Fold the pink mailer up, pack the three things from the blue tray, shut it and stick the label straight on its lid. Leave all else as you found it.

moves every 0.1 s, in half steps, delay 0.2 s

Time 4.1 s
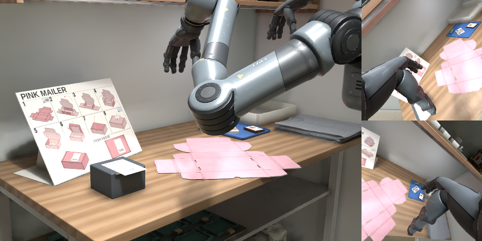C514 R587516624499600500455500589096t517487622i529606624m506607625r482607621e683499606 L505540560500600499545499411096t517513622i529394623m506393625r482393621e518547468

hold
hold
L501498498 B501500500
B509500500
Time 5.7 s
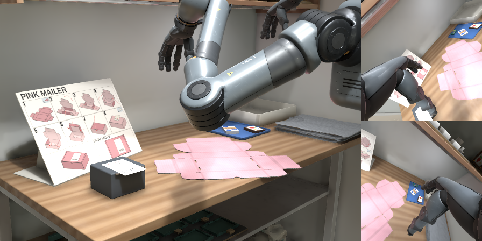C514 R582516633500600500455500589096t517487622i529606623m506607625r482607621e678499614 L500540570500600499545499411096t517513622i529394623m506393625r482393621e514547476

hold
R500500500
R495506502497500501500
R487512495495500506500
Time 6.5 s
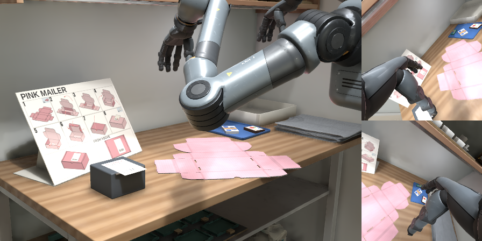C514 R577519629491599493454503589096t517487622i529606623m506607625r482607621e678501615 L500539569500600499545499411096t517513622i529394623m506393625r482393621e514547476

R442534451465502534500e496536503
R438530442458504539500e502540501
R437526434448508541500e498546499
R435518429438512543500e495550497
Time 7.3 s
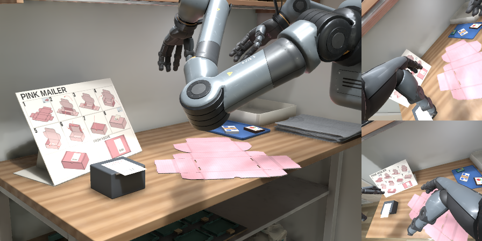C514 R549526601439548437454543578096t517487622i529606623m506607625r482607621e676519614 L500540569500600499545499411096t517513622i529394623m506393625r482393621e514547476

R460486455381534536500e499574479
R470488471370534531500e501574476
R478496486364534525500e502576470
R486508502360534519500e502574465 L500500500
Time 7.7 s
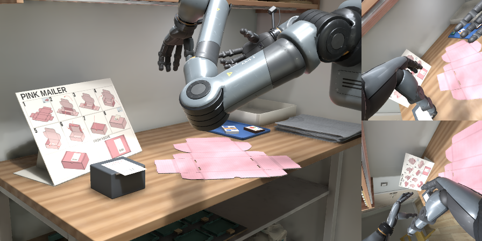C514 R539521591420473447451581532096t517487622i529606623m506607625r482607621e676534610 L500539569500600499545499411096t517513622i529394623m506393625r482393621e514547476

R495524511358532515500e502574461
R503540517358528515500
R510554521358528515500
R515568519359528516500e506560454
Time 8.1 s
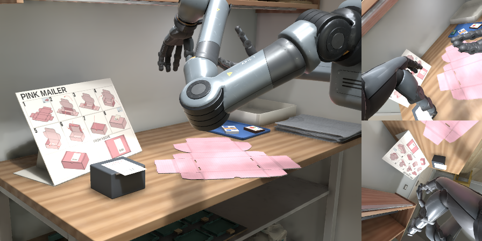C514 R537524596421441519439568458096t517487622i529606623m506607625r482607621e676550602 L500540569500600499545499411096t517513622i529394623m506393625r482393621e514547476

R520580514364528516500e504562448
R524592505366528517500e505558446
R526596497375530517500e505548446
R530600489379534517500e503544445
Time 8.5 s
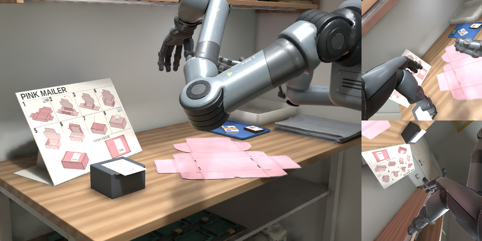C514 R542543601437486576423497436096t517487622i529606623m506607625r482607621e677563591 L500539569500600499545499411096t517513622i529394623m506393625r482393621e514547476

R533596479388536517500e505540446
R533592470397536517500e504536448
R534586464405536515500e503532450
R533578461415536513500e503528454
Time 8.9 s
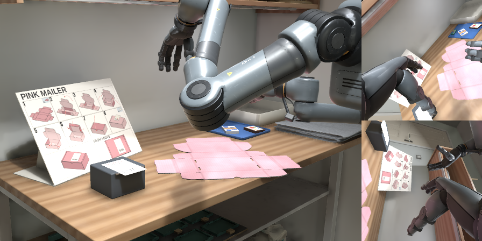C514 R549567597455548575416448483096t517487622i529606623m506607625r482607621e678571579 L500539569500600499545499411096t517513622i529394623m506393625r482393621e514547476

R531570457426536509500e501522458
R530560459436534508500e500518460
R527550460445530506500e500516464
R523542463453528503500e500514469
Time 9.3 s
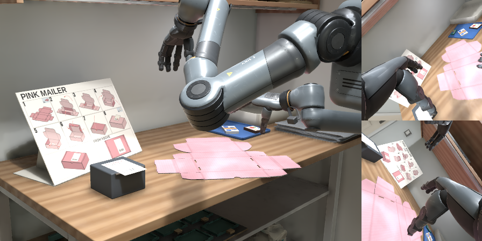C514 R556584587466581547424447537096t517487622i529606623m506607625r482607621e679577570 L500539569500600499545499411096t517513622i529394623m506393625r482393621e514547476

R520532470462524503500e499510475
R516524477472518502500e500506482
R511516483482512500500e499504488
R505510489489506499500e499502493
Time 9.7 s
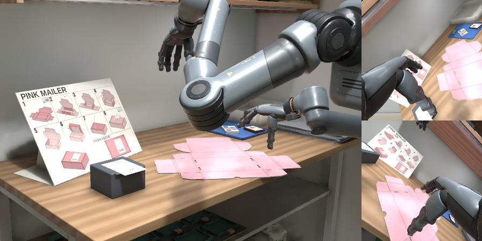C514 R561592579470592526435461565096t517487622i529606623m506607625r482607621e679579564 L500539569500600499545499411096t517513622i529394623m506393625r482393621e514547476

hold
R502500501500502500500
hold
hold
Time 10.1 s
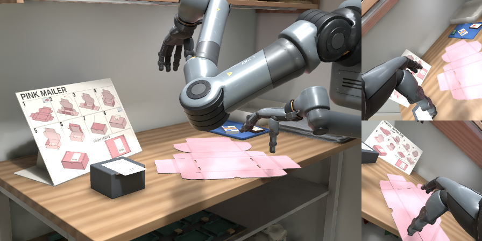C514 R562593578471593524437463568096t517487622i529606623m506607625r482607621e679579563 L500539569500600499545499411096t517513622i529394623m506393625r482393621e514547476

R500506500 L495536520499508502500
R500514500 L487572538497518501500
R500518500 L485590546497522501500
R499516502 L485590548496520503500
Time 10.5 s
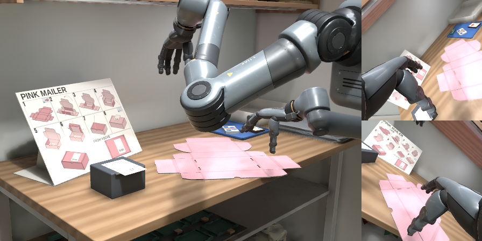C514 R562594578471593524437463568096t517487622i529606623m506607625r482607621e679579563 L499547573500600498540498408096t517513622i529394623m506393625r482393621e515548476

R500516500500498500500 L485588546496520503500
R501516498 L485588546498522504500
R501516498 L485588546499522502500
R500516500 L485588546499520502500
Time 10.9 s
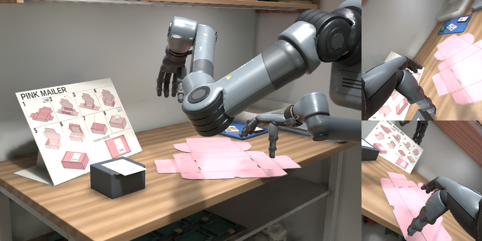C514 R562598578471593524436463567096t517487622i529606623m506607625r482607621e680579562 L495568584497600495523496403096t517513622i529394623m506393625r482393621e516551480

R499518502 L485588548498520504500
R500516500 L485590548498520504500
R500516500 L485588546498520504500
R500516500 L486586545498520504500
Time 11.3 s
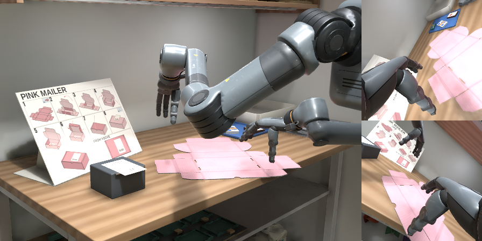C514 R562602578471593524436463567096t517487622i529606623m506607625r482607621e681580562 L492585593496600494510494401096t517513622i529394623m506393625r482393621e517554487

R500516500 L485586546499522502500
R500514500 L485584546497520501500
R500512500 L488570537498516504500
R500510500 L493550528499512502500
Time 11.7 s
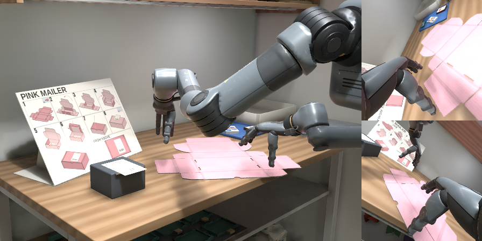C514 R562605578471593524436463567096t517487622i529606623m506607625r482607621e681580561 L489604602494599492494492400096t517513622i529394623m506393625r482393621e519555499

R501506498 L496528516
Re501498507 L497512505501504503500
L499504502501502503500
hold
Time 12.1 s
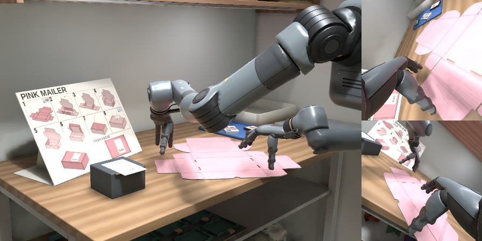C514 R562607578471593524436463567096t517487622i529606623m506607625r482607621e681580562 L488611606492599492488491401096t517513622i529394623m506393625r482393621e521556505

hold
hold
R499526511 L503524499
R498548517 L504546497
R498546513 L504546497
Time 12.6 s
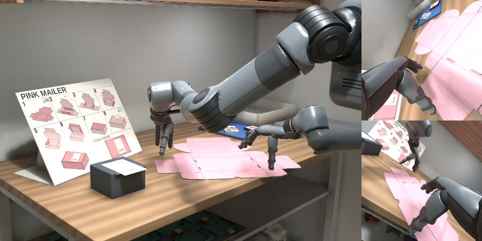C514 R562609579471593524436463567096t517487622i529606623m506607625r482607621e681579562 L488613607492599492488491401096t517513622i529394623m506393625r482393621e521556505

R500532504 L500530500
R500520500 L500518500
R504512502 L504510497
R511504514 L514506485500496500500
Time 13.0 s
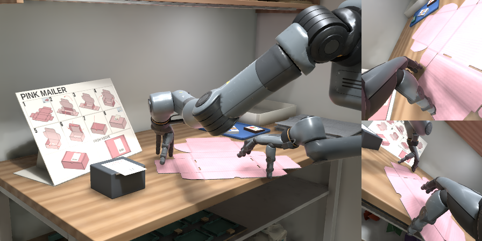C514 R561616581471593524436463567096t517487622i529606623m506607625r482607621e681580561 L488621606492599492488491401096t517513622i529394623m506393625r482393621e523558506

R521502529 L523506471498490499500
R529500535e530490520 L527506464498486499500
R534500535e532488521 L531504462498484499500
R534498531e533488514 L531504464498482499500m500503501
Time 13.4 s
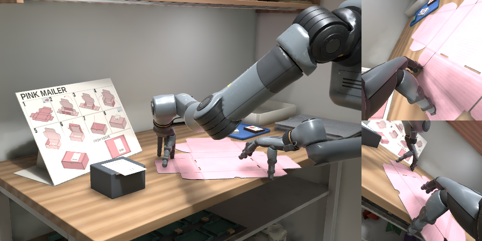C514 R564617585471593524436463567096t517487622i529606623m506607625r482607621e686578564 L491621603492599493493492401096t517513622i529394623m506391624r482393621e524561499

R535500529e535488511 L531504466498482499500m500504501
R536500527e536488509 L532504467498482499500
R536500527t501503501e536486509 L531504469496480498500
R536500527 L533504470497480496500
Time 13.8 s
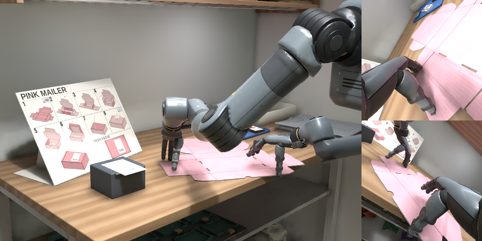C514 R572617592471593524436463567096t517485621i529606623m506607625r482607621e693576566 L497621596493599492507493401096t517513622i529393623m506392624r482393621e527565489

R535500529t501503501 L536504469498482499500m500504501
R534500531t501503501 L536504469498482499500i500501500
R532500530 L535504471496482498500
R526502524 L529504479496486498500
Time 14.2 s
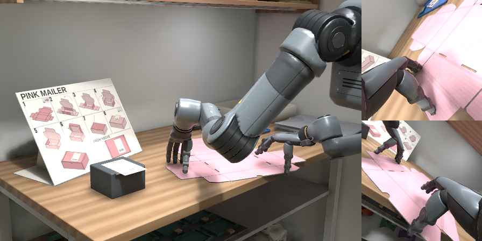C514 R580617598471593524436463567096t517487622i529606623m506607625r482607621e701572568 L504621589494599491521493403096t517513622i529393623m506393624r482393621e533569482

R516500513 L520500488498492499500
R508498497502500501500 L512476508499506497500i500501501
R505496487504500502500t499500500e507500495 L507452530500520496500i500502501
R503496481503500504500t500499500e506500492 L515458550502528492500i500500501m500498500
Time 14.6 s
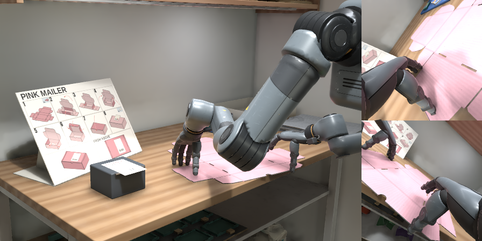C514 R585617601470592524436462567096t517489622i529606623m506607625r482607621e705571568 L510619587496599491528492404096t517513622i529394623m506395625r482393621e535570480

R502496479t500498500e505502489 L526482560503534490500
R501494480503500504500t500499500e504504488 L530496565505536491500m500498499
R498490481 L530498565506536492500i500499500
R495488484504500502500 L530498565505536489500
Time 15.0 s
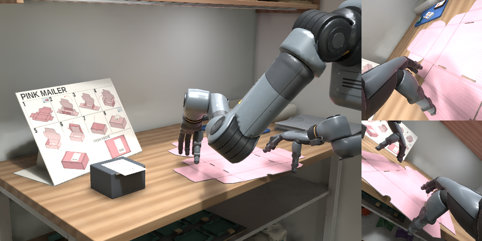C514 R585615597468591526437459566096t517488622i529606623m506607625r482607621e706571566 L515614599500600493503493400096t517513622i529395624m506394625r482393621e529566490

R494488486504500502500 L528496564505536489500
R491486487503500504500 L528496564506536492500
R491486487503500504500 L530498565506534492500
R493486487503500504500 L530498565505534491500
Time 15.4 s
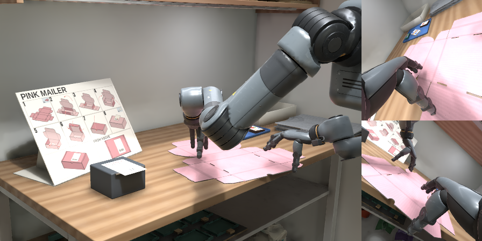C514 R584613594467590528438457565096t517487622i529606623m506607625r482607621e705572564 L521613611505600496478497402096t517513622i529394623m506393624r482393621e527563505

R493486487503500504500 L529498562505534491500
R494488490504500502500 L523496552505528494500
R495492493 L516498535504520496500
R496494496502500501500 L510498521502512496500
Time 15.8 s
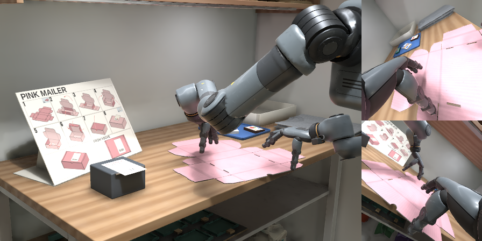C514 R582610591465589530439454564096t517487622i529606623m506607625r482607621e705573563 L528613626512599498452504412096t517513622i529394623m506393624r482393621e529557522

L504500509501506498500
L501500503
hold
hold
